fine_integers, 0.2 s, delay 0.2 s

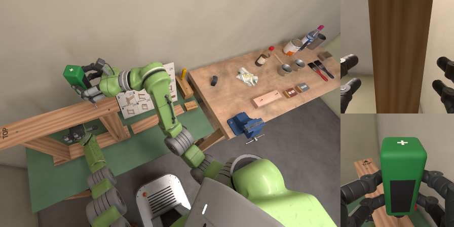R 552 148 591, 47 83 -32, 88 -48 4, 34, tips 19 -21 144, 18 30 147, -18 29 147, -18 -22 143. L 556 289 366, 0 -2 100, 100 0 0, 105, tips 18 60 147, 18 -60 147, -18 -60 147, -18 60 147. Base. Camera 175 56 1035, 35 -27 -90, -41 -90 11
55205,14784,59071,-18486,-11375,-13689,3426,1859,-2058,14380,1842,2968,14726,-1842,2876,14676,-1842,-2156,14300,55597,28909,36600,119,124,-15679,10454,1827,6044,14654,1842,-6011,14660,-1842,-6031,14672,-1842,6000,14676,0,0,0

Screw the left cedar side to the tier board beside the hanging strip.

56056,15068,56795,-18848,-11271,-13344,1936,1877,1773,12102,1842,-2920,10631,-1842,-2923,10688,-1842,2743,11011,55860,29005,36469,92,128,-15679,10419,1828,6035,14658,1842,-5976,14666,-1842,-6023,14679,-1842,6005,14679,4,7,3
